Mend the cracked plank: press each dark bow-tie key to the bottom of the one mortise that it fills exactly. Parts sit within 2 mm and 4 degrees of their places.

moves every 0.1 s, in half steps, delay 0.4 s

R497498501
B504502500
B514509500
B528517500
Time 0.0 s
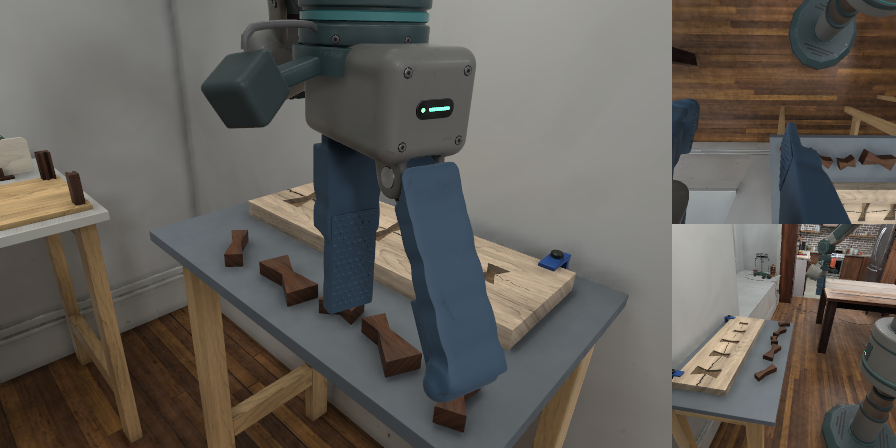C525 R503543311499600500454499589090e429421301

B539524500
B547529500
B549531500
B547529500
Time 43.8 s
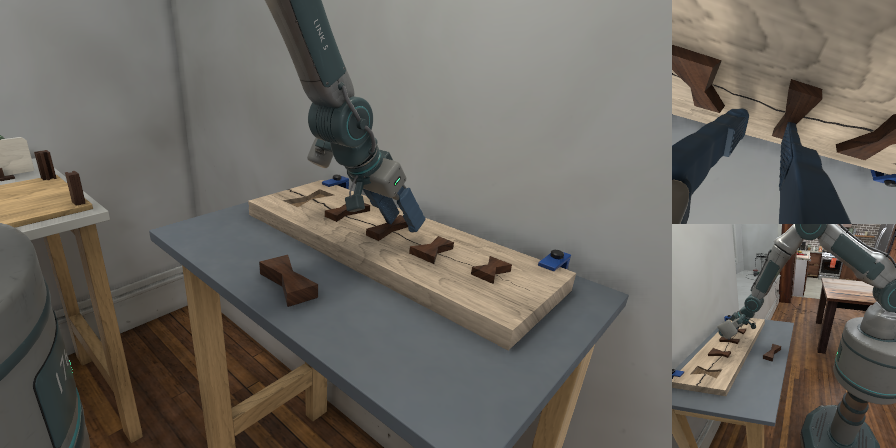C525 R530588449543581540430502571044e464457387

R418482436465448488500
R417492435461448499500
R420498437458450506500
R434500446462458508500
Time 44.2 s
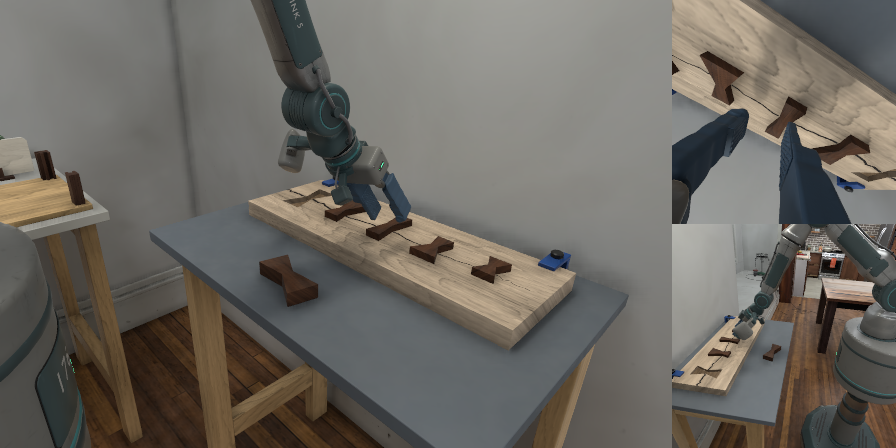C525 R518582438542582539415520549044e457445382

R449502458469468509500
R456504466474472511500
R455504466476470512500
R440508453470462518500
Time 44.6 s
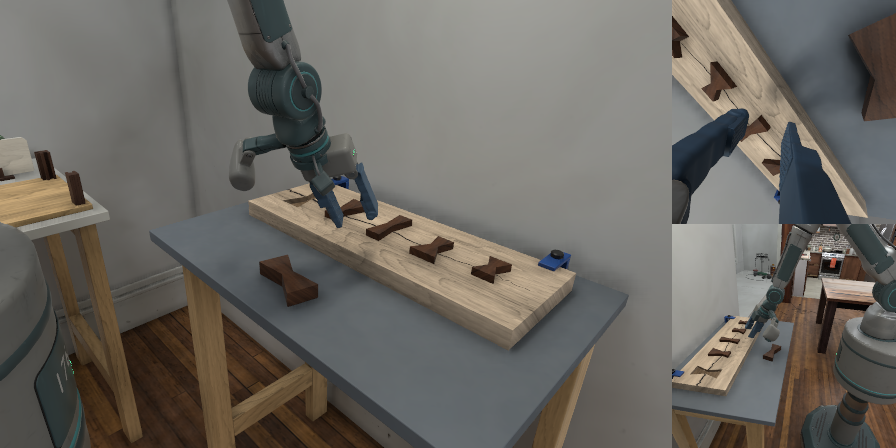C525 R502581426529591529404527510044e452437377

R430516443466452522500
R432524442468450522500
R440530448476458519500
R459534464486472511500
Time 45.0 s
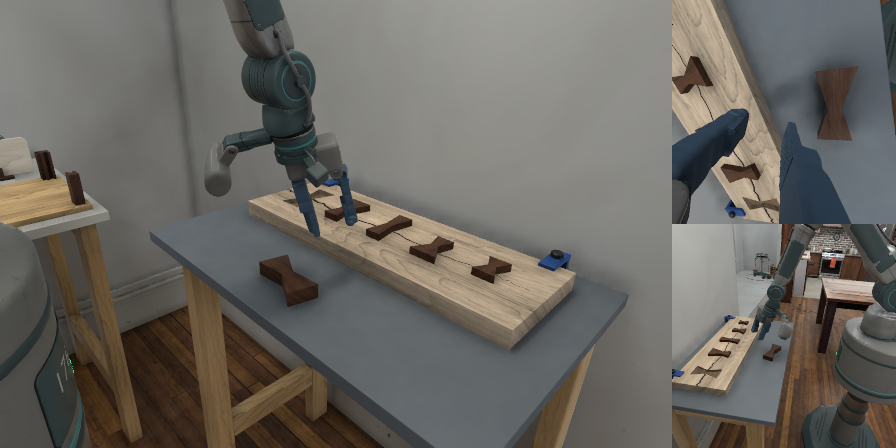C525 R492582418515598516403518483044e450435376

R477532479494484504500
R489518492
R495504497500498500500
hold
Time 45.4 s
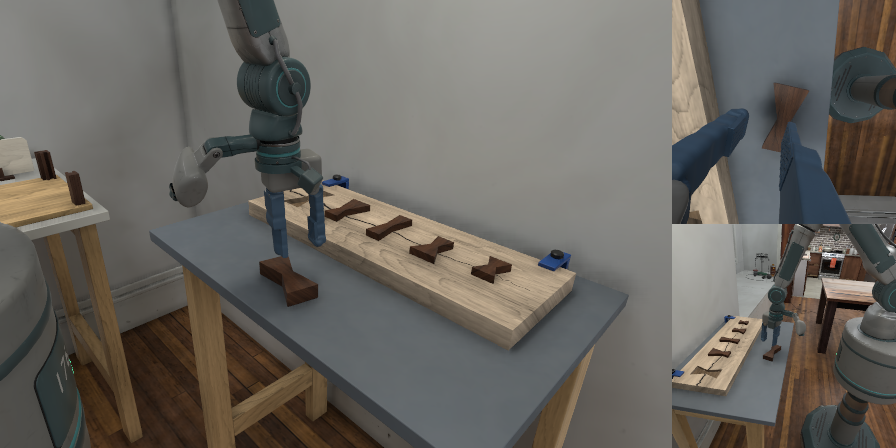C525 R480588408500600501412501453044e451438379

hold
R499512502
R498528503
R498536503
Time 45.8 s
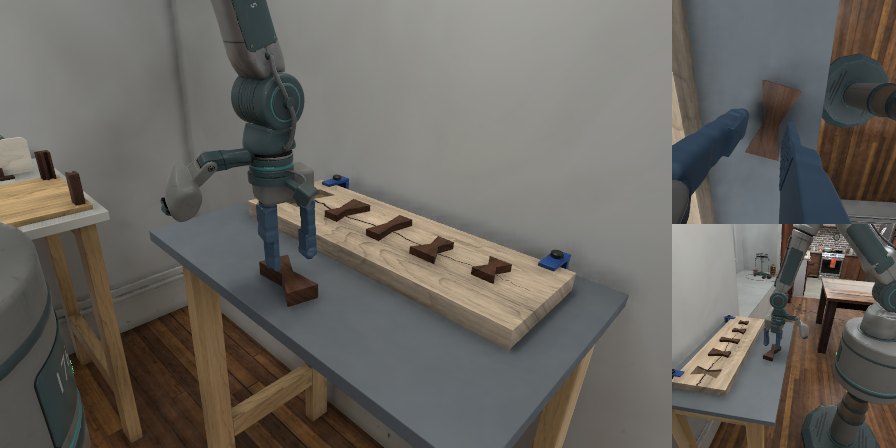C525 R478591407500600500414500450044e452439380

R499536502
R498528499
R499518497
R499506497
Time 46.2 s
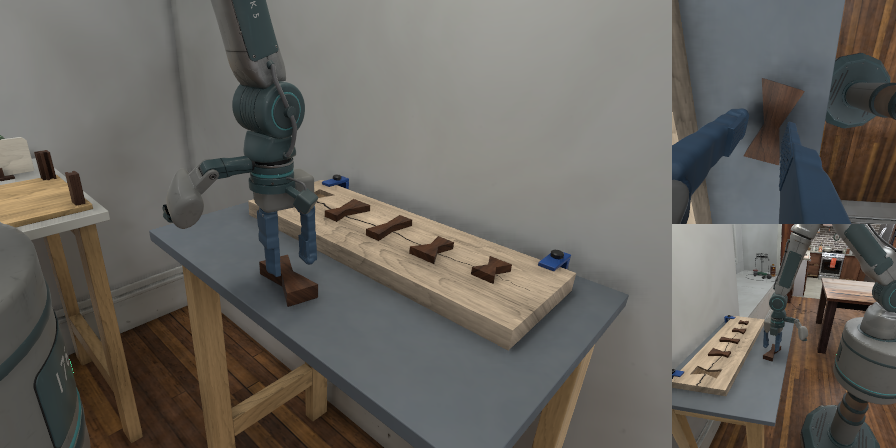C525 R478596408500600500414500450044e454443383

hold
hold
R500498500500500500460
R500498500500500500460
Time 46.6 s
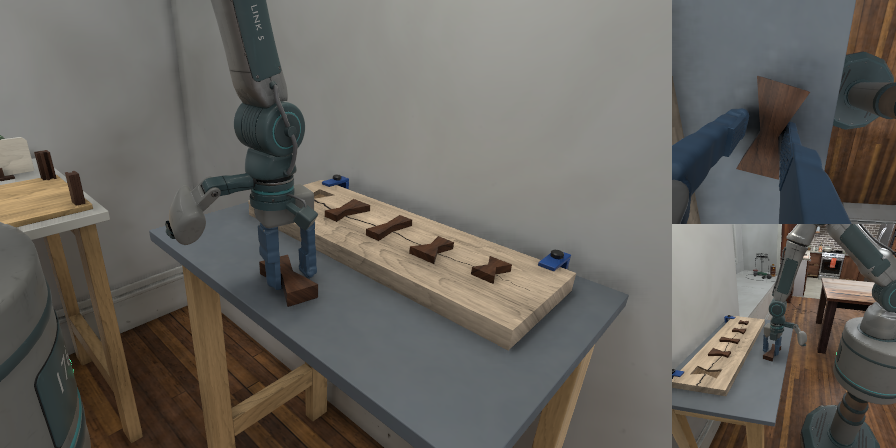C525 R478601408500600500413500450044e456447385

R499498497500500500460
R499498497500500500469
hold
hold
hold
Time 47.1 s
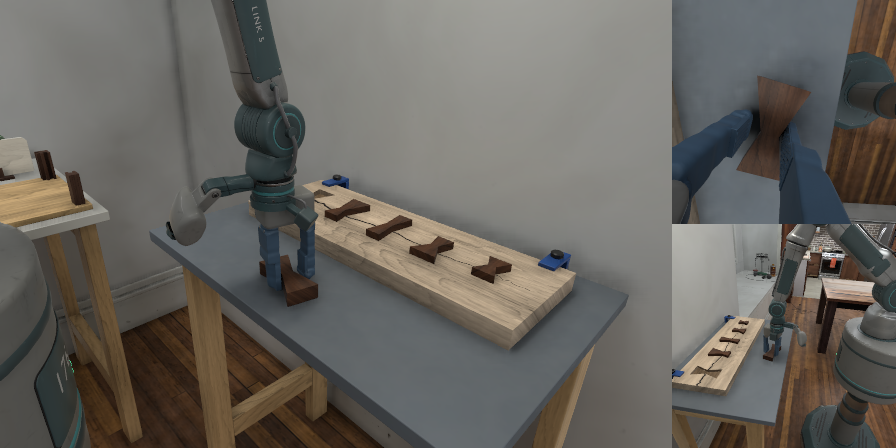C525 R478601408500600500413500450028e456447385

hold
R499476509502504501500
R501456526502510501500
R504444558500522500500
R507446583500534500500
R508454604500542500500
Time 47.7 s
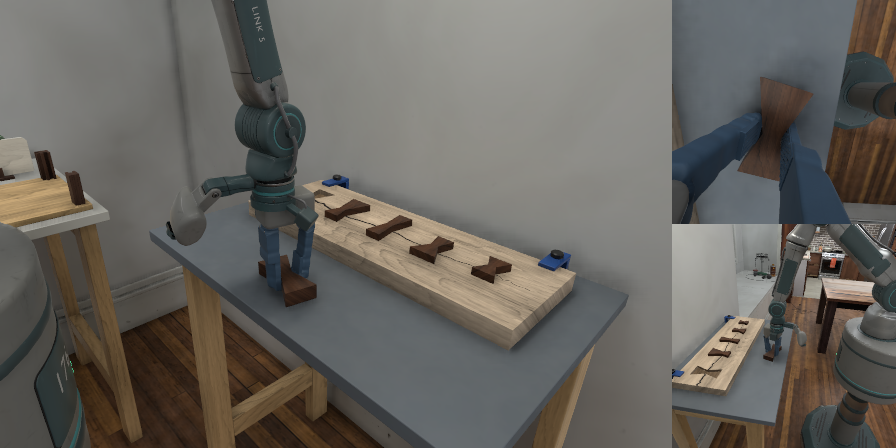C525 R478601408500600500413500450028e455446385

R508464611502546501500
R510472612502548501500
R511476613502548500500
R509480612502550498500
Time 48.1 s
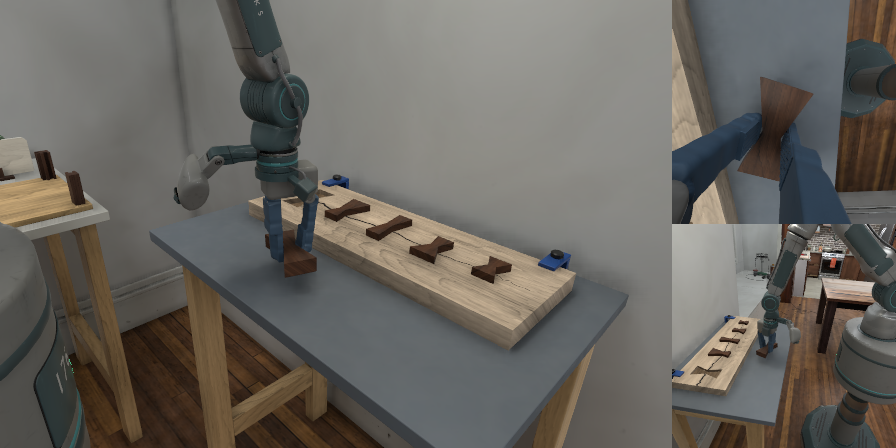C525 R480590422500600500405500468028e449443387

R509484612504552498500
R510486612504552500500
R511490612502552500500
R509496611502552499500
